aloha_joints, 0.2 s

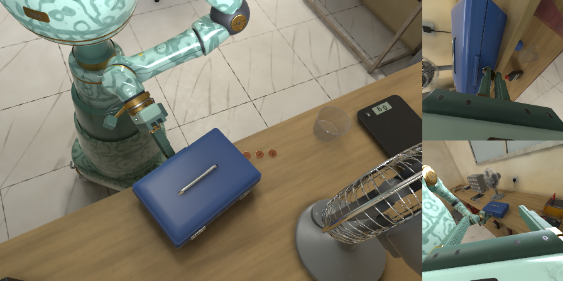R joints 38 27 -21 103 -99 94 -76, 422 -66 394, -11 97 -21, 99 10 -4, 110. L joints -14 33 -39 113 -1 -116 -126, 272 349 37, 44 69 -57, -32 -47 -82, 10. Torso joints 503. Camera 594 502 747, -48 -8 -87, -30 95 8
[-0.237, 0.582, -0.689, 1.965, -0.010, -2.022, -2.199, 0.09, 0.657, 0.474, -0.362, 1.794, -1.734, 1.636, -1.334, 1.00, 0.503]

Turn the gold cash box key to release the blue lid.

[-0.235, 0.580, -0.685, 1.966, 0.002, -2.027, -2.211, 0.18, 0.657, 0.474, -0.362, 1.794, -1.734, 1.636, -1.334, 1.00, 0.503]
